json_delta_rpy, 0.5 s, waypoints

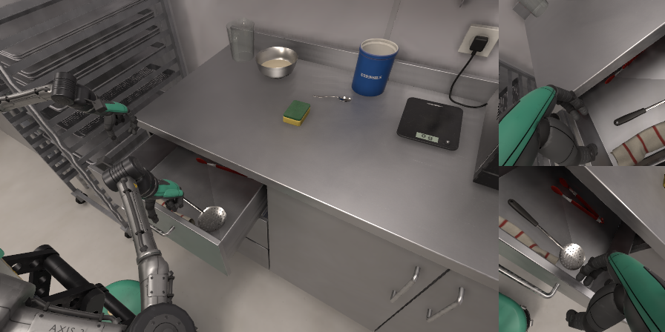R 360 -157 242, -30 0 -95, 95 1 -30, 45, tips 15 17 124, 23 77 126, 7 77 125, -10 41 66, -22 39 60. L 485 116 307, -16 0 -99, -99 -1 16, 45, tips 15 -17 124, 24 -77 126, 7 -77 125, -10 -40 66, -21 -39 60. Base. Camera 166 -614 885, 52 40 -75, 54 -84 -7

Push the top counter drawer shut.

{"right": {"position": {"x": -44.9, "y": -19.0, "z": -31.7}, "rotation": {"roll": 0.0, "pitch": -13.7, "yaw": 0.1}, "thumb": {"thumb_x": -0.1, "thumb_y": 0.1, "thumb_z": 0.0}, "index": {"index_x": -0.1, "index_y": 0.6, "index_z": 0.1}, "middle": {"middle_x": -0.3, "middle_y": -0.5, "middle_z": -0.3}, "ring": {"ring_x": 0.0, "ring_y": 0.0, "ring_z": -0.2}, "little": {"little_x": 0.7, "little_y": 0.2, "little_z": -0.6}}, "left": {"position": {"x": 3.1, "y": 18.7, "z": 23.9}, "rotation": {"roll": 0.5, "pitch": -3.7, "yaw": 0.0}, "thumb": {"thumb_x": -0.1, "thumb_y": -0.1, "thumb_z": 0.0}, "middle": {"middle_x": 0.0, "middle_y": 0.1, "middle_z": 0.0}, "ring": {"ring_x": -0.1, "ring_y": 0.0, "ring_z": -0.2}, "little": {"little_x": -0.2, "little_y": -0.5, "little_z": -0.4}}}
